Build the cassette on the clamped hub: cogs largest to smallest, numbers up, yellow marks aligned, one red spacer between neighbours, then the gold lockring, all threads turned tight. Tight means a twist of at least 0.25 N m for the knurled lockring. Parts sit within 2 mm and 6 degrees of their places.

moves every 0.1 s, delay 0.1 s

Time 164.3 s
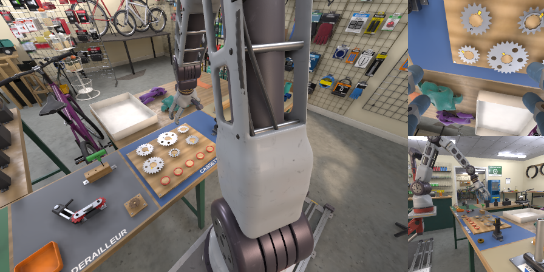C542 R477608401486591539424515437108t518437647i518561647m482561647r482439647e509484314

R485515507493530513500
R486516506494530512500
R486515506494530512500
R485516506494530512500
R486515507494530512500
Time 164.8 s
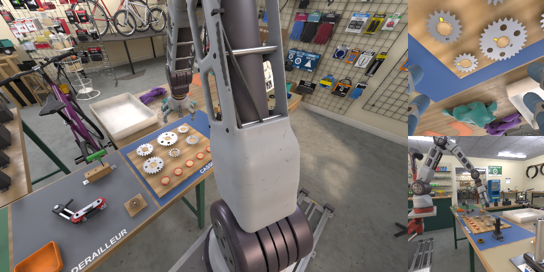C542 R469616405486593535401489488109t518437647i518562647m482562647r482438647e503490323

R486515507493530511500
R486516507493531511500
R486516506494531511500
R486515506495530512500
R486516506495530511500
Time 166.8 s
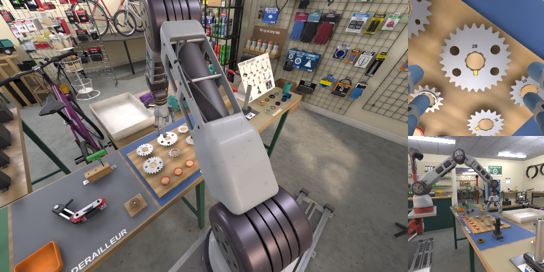C542 R449640414500600500519500598109t518437647i518562647m482562647r482438647e484518349

R497527500
R499528500
R499527500
R500522500
R500514500
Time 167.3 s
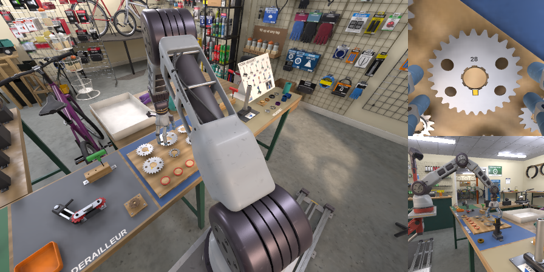C542 R448655413500600500519500598109t518437647i518562647m482562647r482438647e481527354

R500507500
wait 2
Rt500503500i500499500m500499500r500501500
Rt500506500i500495500m500495500r500505500
Rt500509500i500492500m500492500r500508500
Rt500506500i500490500m500490500r500511500
Rt500501501i500495501m500495501r500505501
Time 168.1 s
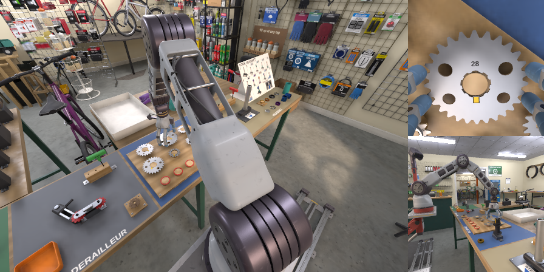C542 R448656414500600500519500598098t518443647i518558647m482557647r482443647e481528354

Rt500506501i500489501m500489501r500511501
Rt500507501i500488501m500489501r500511501
R500502500t500508500i500488500m500488500r500513500
Rt500507500i500487500m500487500r500515500
Rt500508500i500485500m500485500r500517500
Rt500509500i500484500m500484500r500518500
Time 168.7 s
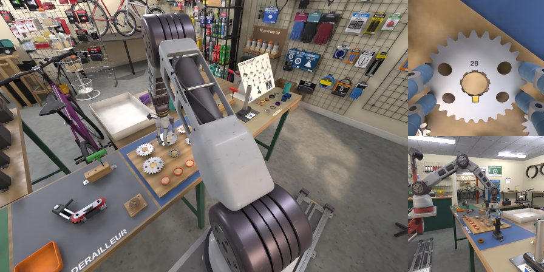C542 R448656414500600500519500598089t518448647i518552647m482552647r482446647e481528354

R500501500t500510500i500482500m500482500r500520500
R501495500t500511500i500481500m500480500r500522500
R502487500500501500500t500512500i500480500
R507476502500503500500
R513467505500505500500
R524463508499508500500
R533464510499510500500
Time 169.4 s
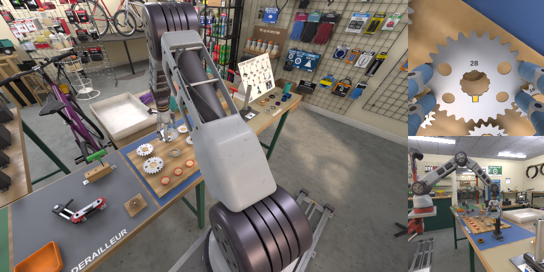C542 R454642416500600500527500596088t519448647i518552647m482552647r482445647e487519351

R539468512500511500500
R542471513500511500500
R545475514500511500500
R546479515500511499500
R547483515500511499500
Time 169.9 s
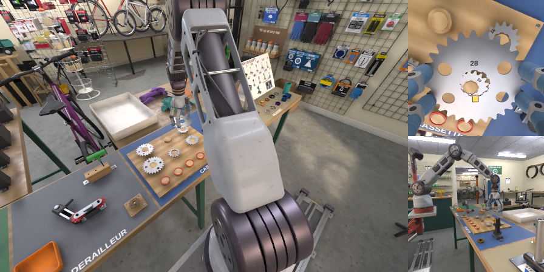C542 R478627423500600500546500589088t519448647i518552647m482552647r482446647e501511349

R548485516500510500500
R549487515500510500500
R550491515500511499500
R550494516500511499500
R549497516500510500500
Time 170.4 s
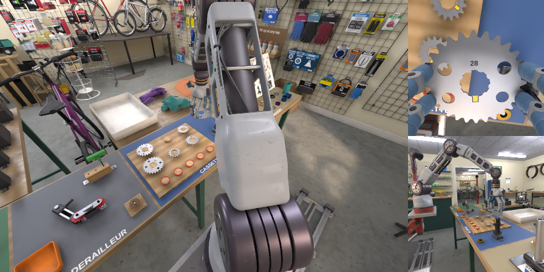C542 R505621432500600500563500577088t519448647i518552647m482552647r482446647e515510352

R544502514500509500500
R536507511500507500500
R523511507
R512511504
R504507502
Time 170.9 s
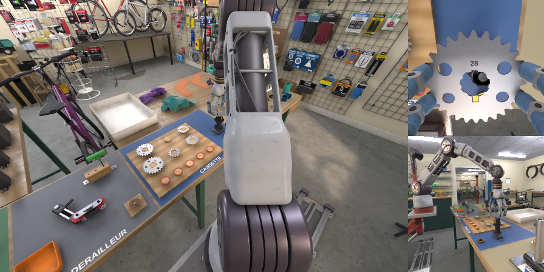C542 R521625437499600500571501571088t519448647i518552647m482552647r482446647e523515356

hold
hold
hold
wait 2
R501502501500501500500
R502504502500502500500
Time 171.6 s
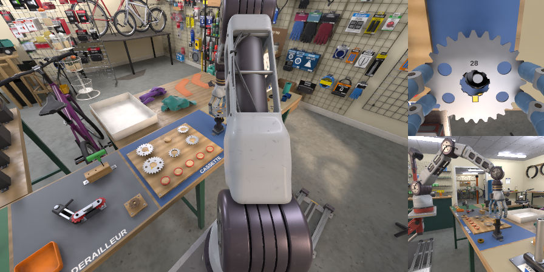C542 R522626438500600500571500571088t519448647i518552647m482552647r482446647e523516357

R502505501
R501505500
hold
hold
R500500500
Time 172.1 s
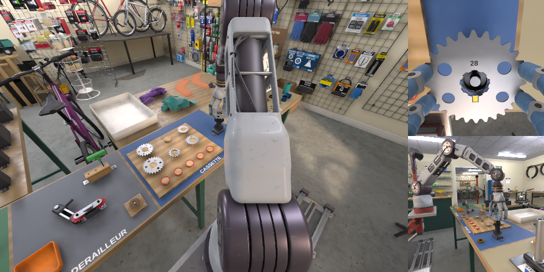C542 R522628438500600500572500570088t519448647i518552647m482552647r482446647e524517357

hold
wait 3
R500500500500501500500
R500501500
hold
R500502500
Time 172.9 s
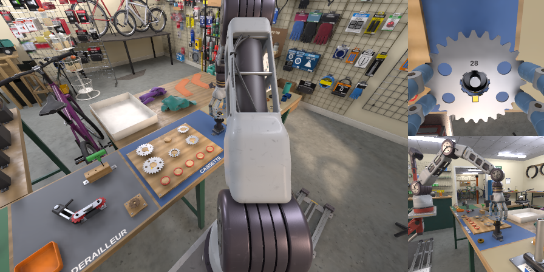C542 R522629438500600500572500569088t519448647i518552647m482552647r482446647e524517357

R500503500
R500504500
R500504500
R500505500
R500505500
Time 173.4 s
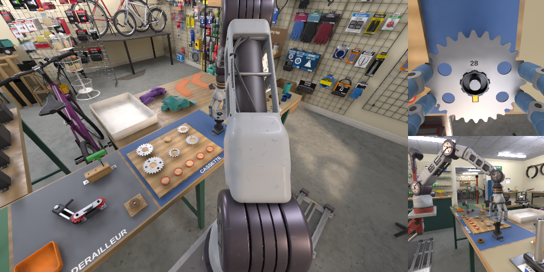C542 R522631438500600500572500569088t519448647i518552647m482552647r482446647e524518358

R500504500
R500504500
R500505500
R500505500
R500504500
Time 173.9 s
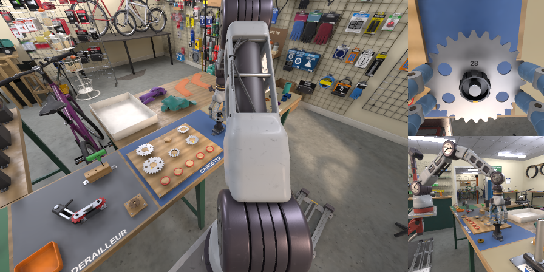C542 R522634438500600500572500569088t519448647i518552647m482552647r482446647e524519359

R500504500
R500505500
R500505500
R500503500
R500501500
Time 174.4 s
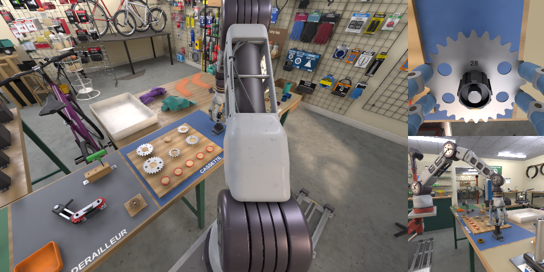C542 R522636438500600500572500569088t519448647i518552647m482552647r482446647e524521360

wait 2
Rt500510500i500482500m500482500r500520500
Rt500502502i500492502m500492502r500510502
Rt500491502i500504502m500504502r500498503
Rt500482500i500518500m500517500r500484500
R500502499t500482498i500522498m500522498
Rr500485497
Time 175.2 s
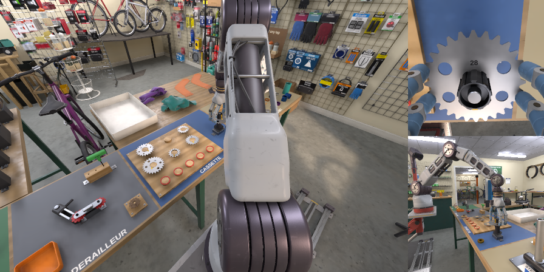C542 R522637438500600500572500569119t519432648i518567648m482566648r482434648e524521360

Rt500494498
Rt500496499r500496499
hold
Rt500500501
R500495500t500501500
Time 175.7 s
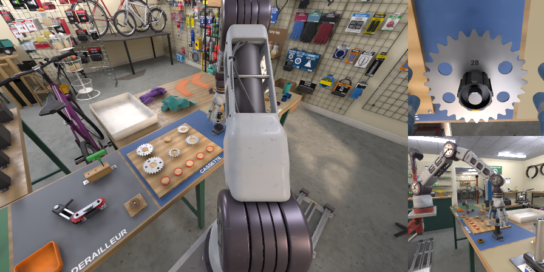C542 R522637438500600500572500569126t519425646i518573647m482573647r482426646e524521360

R500488499
R498482494504500500500
R495478487511500500500
R493480478516500500500t500504500i500497500m500497500r500504500
R490490470517499500500t500507500i500493500m500493500r500508500
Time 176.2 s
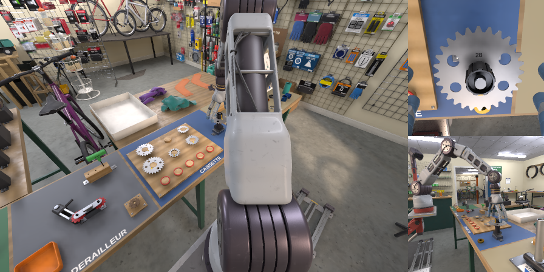C542 R521628434500599511572493569126t519426646i518573647m482573647r482426646e523507350

R488500466515499501500t500510500i500490500m500491500r500510500
R488506465511500501500t500510500i500490500m500490500r500510500
R489511467506500501500t500508500i500490500m500490500r500510500
R489514469499500501500t500507500i500490500m500489500r500511500
R490517470494500500500t500505500i500489500m500489500r500511500
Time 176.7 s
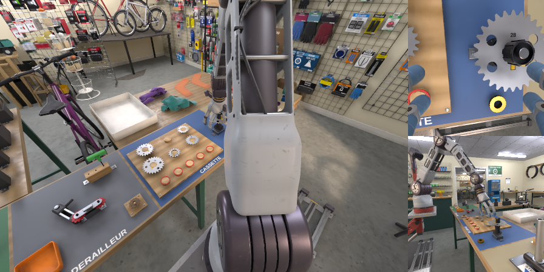C542 R514631415498595530572481566099t519442647i518557647m482557647r482444647e520497338

R490519472493500500500t500506500i500489500m500489500r500511500
R491521473493500500500t500506500i500489498m500489498r500511497
R491523474493500500500t500507500i500489493m500489493r500511492
R492523477492499500500t500508500i500489489m500489489r500511488
R493521481489500499500t500509496i500490486m500490486r500510487
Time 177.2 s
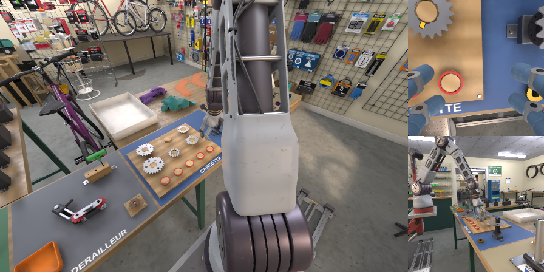C542 R510643400498599517572489569070t519452647i518538640m482538640r482462639e517500341

R495519487487500499500t500509493i500496493m500496493r500504493
R496516492488500499500t500509490i500496495m500496495r500504496
R498510495492500499500t500509488i500497498m500497498
R499504498t500508493i500499500m500499500r500501500
Rt500503502i500496498m500496498r500505498
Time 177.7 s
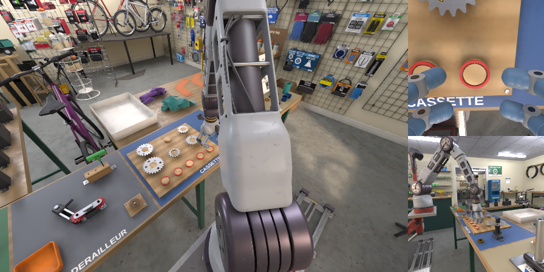C542 R508650395500600500572500569048t519467634i518531631m482531631r482469631e515506347

Rt500496503i500499499m500500499r500501499
Rt500499497m500499499
R501506500t500503494i500497500m500497500r500502500
R501516499t500505496r500503501
R501523499t500504498
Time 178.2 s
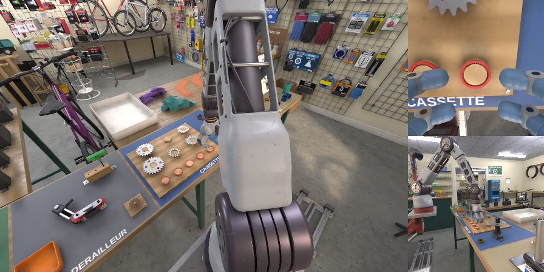C542 R508653395500600500572500569042t519470631i518527630m482528630r482472630e514508349

R501524499t500504499
R500520500i500497499m500497499r500503499
R500511500t500504499i500494498m500493498r500506497
R500504500t500499500i500499500m500499500r500500499
Rt500500501i500502501m500502501r500498501
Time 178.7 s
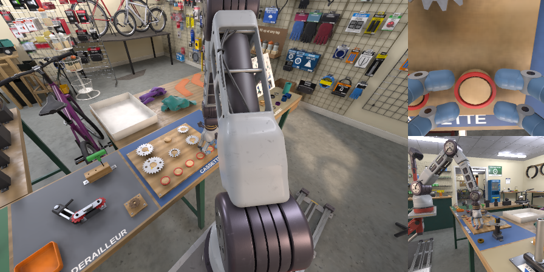C542 R508661395500600500572500569032t519474630i518523629m482523629r482477629e514514354

hold
Rt500502501i500499501m500499501r500501501
Rt500505500i500495500m500495500r500505500
Rt500506500i500495500m500495500r500505500
Ri500495500m500495500r500505500
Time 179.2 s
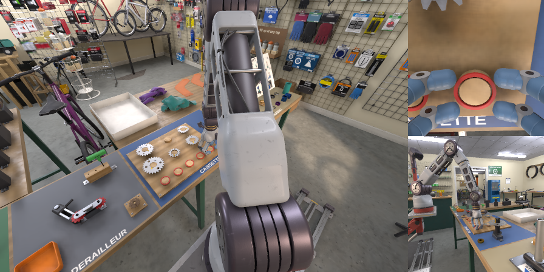C542 R508661395500600500572500569027t519478631i518522630m482521630r482478630e514514354

Rt500503500r500504500
Rt500499499i500498499m500498499r500502499
Rt500501498i500494497m500494497r500506497
Rt500504497i500490495m500490495r500510495
Rt500504498i500491496m500491496
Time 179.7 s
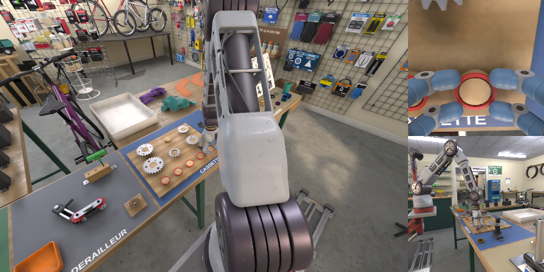C542 R508661395500600500572500569025t519478630i518520630m482520630r482480630e514514354

hold
Rr500509496
hold
Rm500492496
R500499500i500491496
R500494501r500510496
R500487501m500491496
R501478504t500505497i500490495
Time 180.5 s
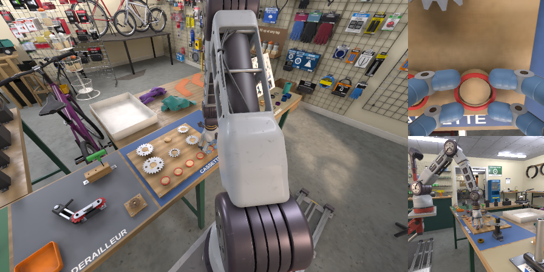C542 R508660395500600500572500569025t519479630i518520630m482519630r482480630e514512353

R503470508
R506464516
R508461524
R510463530
R511467535
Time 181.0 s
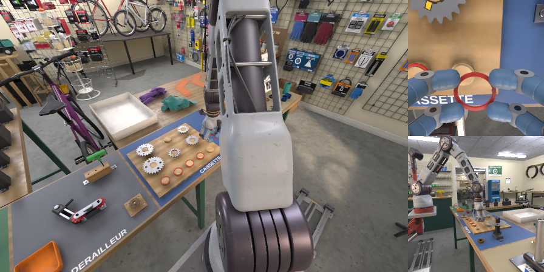C542 R511641404500600501572499570025t519478630i518520630m482518630r482480630e518504346

R513473539
R514478542500500501500
R515484544
R514490544
R513499539
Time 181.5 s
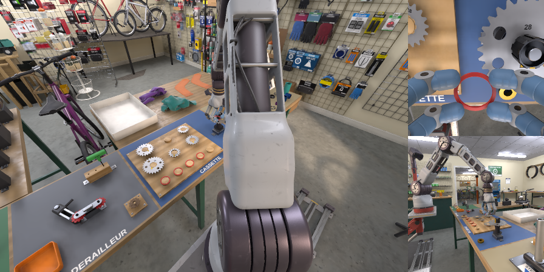C542 R519628428499600500572501569025t519478630i518520630m482518630r482480630e522510352

R511506532
R506511520
R503512509
R501507503
R500502501
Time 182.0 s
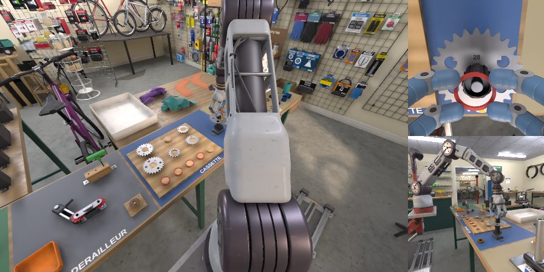C542 R522633438499600500572501570025t519478630i518520630m482518630r482480630e524519359

hold
hold
hold
R501500500502500501500
R501501500502501502500
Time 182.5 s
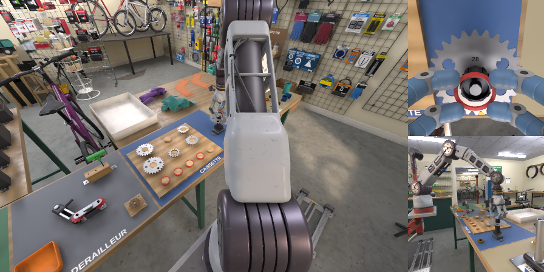C542 R522633438499600502572500570025t519478630i518520630m482518630r482480630e524518358

R501501499501500502500
R500502500
R500503500
R499505500
R500505500m500493497
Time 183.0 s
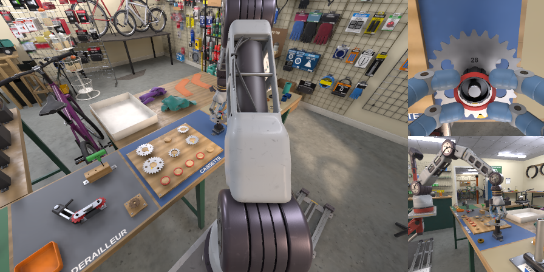C542 R522634438497600502572501570025t519478630i518520630m482518630r482480630e525518359

R500504500
R500504500
R500505500
R500505500
R500505500
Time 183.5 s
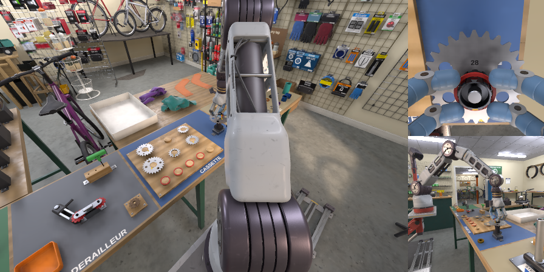C542 R522637438497600502572501570025t519478630i518520630m482518630r482480630e525520359

R500505500
R500505500
R500505500
R500505500
R500504500
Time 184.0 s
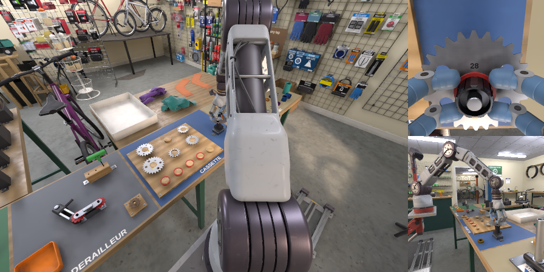C542 R522640438497600502572501569025t519478630i518520630m482518630r482480630e525521360

R500504500
hold
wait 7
R499500499t500503498i500494497m500496498r500506497
Rt500501500i500499500m500499500r500501500
R500500500t500499500i500501500m500501500r500499500
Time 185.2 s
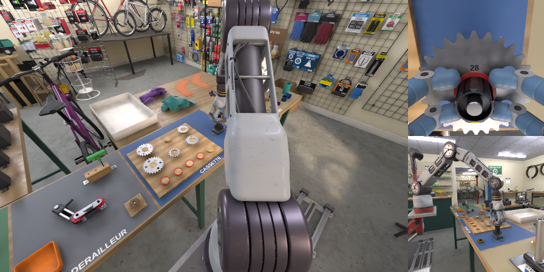C542 R522640438497600502572501570025t519479630i518520630m482519630r482480630e525521361

hold
R500497500t500498500i500501500m500501500r500498500
R500493500t500498500i500502500m500502500
R500485500t500495500i500504500m500505500r500496500
R500478500i500506500m500508500r500495500
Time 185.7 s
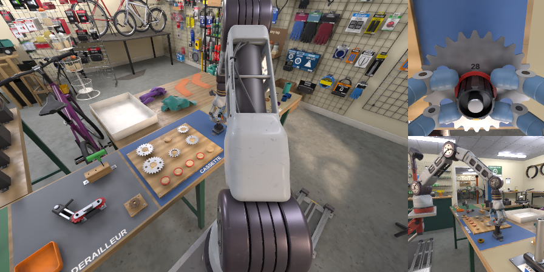C542 R522637438497600502572501570031t519475630i518523631m482521630r482477630e525520359

R500476500r500495500
R500480500
R500488500
hold
hold
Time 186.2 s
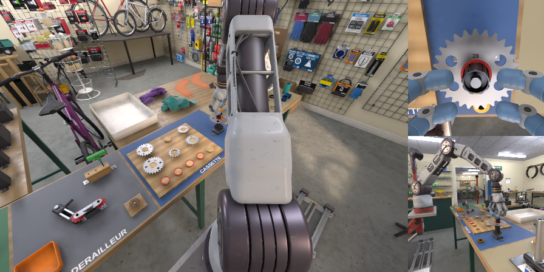C542 R522629438497600502572501570039t519472630i518527631m482528630r482473630e525516356

hold
Rt500499502i500502502m500502502r500498502
Rt500489510i500512510m500511510r500488510
Rt500472517i500528517m500528517r500472517
Rt499463514i500535514m500534514r500465514
Rt499469505i500529506m500529506r500471506
Rt500481499i500519499m500520500r500481500
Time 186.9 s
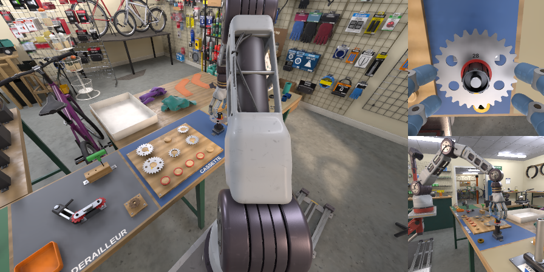C542 R522629438497600502572501570105t519439648i518560648m482560647r482440648e525516357

Rr500490499
Ri500505499
Rt500499500
hold
R495498496504502500500t500509500i500495500m500496500r500504500
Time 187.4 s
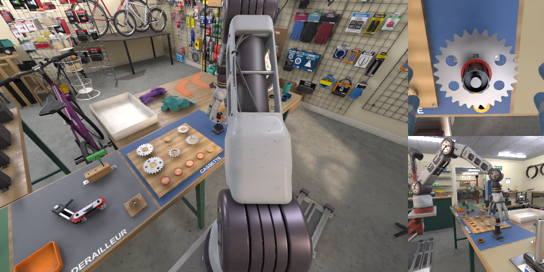C542 R522629438497600502572501570126t519426646i518574646m482574647r482426647e525516357

R486495487511505500500t500513500i500492500m500493500r500507500
R475494477516507500500t500511500i500490500m500490500r500510500
R467498470517509502500t500508500i500490500m500490500r500510500
R462501467514510504500t500506500i500489500m500490500r500510500
R462502466510511505500i500496500m500490500r500510500
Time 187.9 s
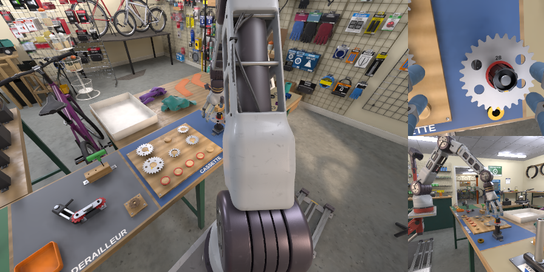C542 R508627426496596528581487557101t519442647i518559647m482560647r482440647e517500342

R461504467505511506500t500504500i500496500m500496500r500504500
R461505467500510506500t500501500i500496500m500496500r500504500
R462507468496510505500t500498500i500493500m500495500r500505500
R462507468494510505500t500497500i500499500m500499500r500500499
R461508468493510505500t500501500i500499500r500500499
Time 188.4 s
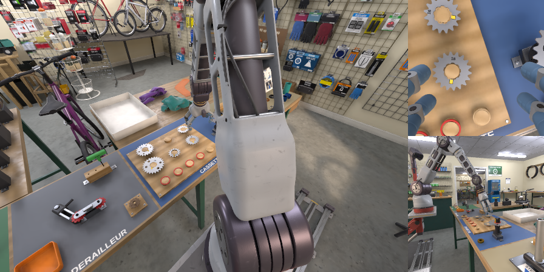C542 R487630408493595529592495539094t519443647i518553647m482553647r482447647e507496334

R462509468494510505500t500503500i500497500m500497500r500503500
R462510468494510504500t500508500i500489500m500489500r500511500
R462510468494510503500t500501500i500501500m500501500r500499500
R462511469494510503500
R462512469494511503500t500498500
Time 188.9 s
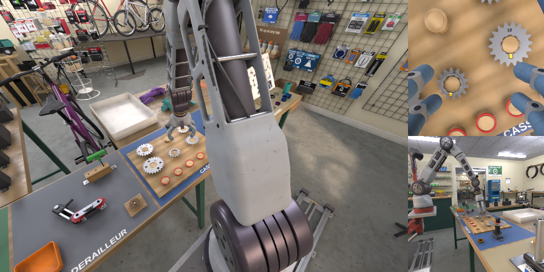C542 R466636390491598520598505520088t519447647i518551647m482551647r482449647e496496330

R462514469495511503500
R462515469496510503500
R464516470494511501500
R465518471490511497500
R470517476489510495500
